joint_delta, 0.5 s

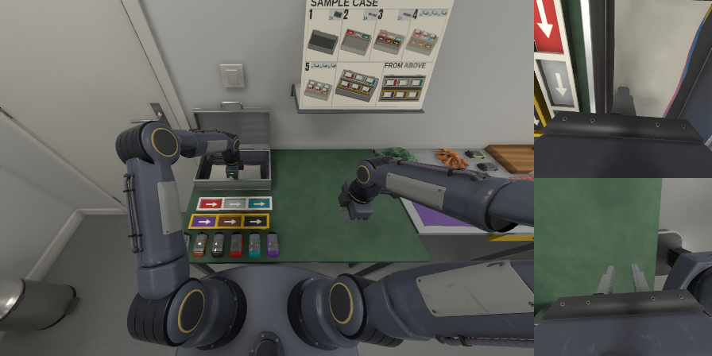R joints 8 2 6 126 -26 54 -77, 319 -262 157, 0 0 -100, -100 0 0, 30. L joints -5 54 3 78 -28 54 -65, 564 146 38, 0 0 -100, 100 0 0, 0. Torso joints 499. Base. Head 0 52. Camera 48 0 706, 61 0 -79, 0 -100 0

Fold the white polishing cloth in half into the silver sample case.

L500498497519497484507500 B500500500
